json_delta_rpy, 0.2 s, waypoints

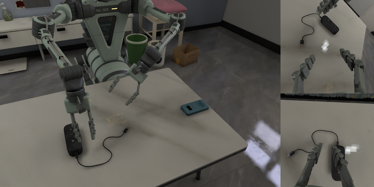R 809 -303 95, 33 -1 -94, -18 -98 -5, 36. L 655 -115 111, 9 -71 -70, -58 -61 55, 87. Camera 1332 -316 688, -71 32 -62, 40 92 2

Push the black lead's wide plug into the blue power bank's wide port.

{"right": {"position": {"x": -12.6, "y": 30.7, "z": 0.4}, "rotation": {"roll": 1.9, "pitch": 2.7, "yaw": -5.7}}, "left": {"position": {"x": 13.0, "y": 62.9, "z": 0.2}, "rotation": {"roll": 4.4, "pitch": -5.6, "yaw": -8.2}, "grip": 0.81}}
